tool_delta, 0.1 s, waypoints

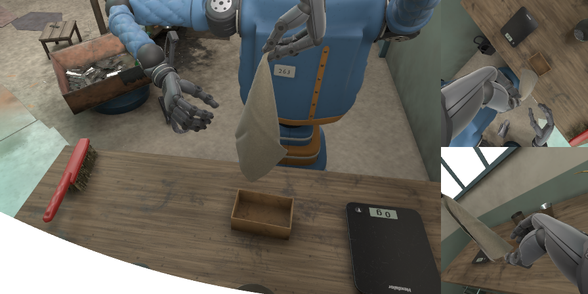R -45 472 592, 89 39 -26, -26 -3 -96, 34, tips 17 22 124, 26 72 125, 6 71 125, -15 72 121. L 83 293 535, -69 70 18, -70 -71 7, 0, tips 16 -40 124, 24 -52 125, 6 -46 124, -13 -48 121. Camera 1478, -3 71 71, 100 4 0

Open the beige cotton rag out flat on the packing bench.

R503496513497505504500t500501499i500499500m500500500r500500500 L501507502497515485500t503479491i499515494m500504496r500500500
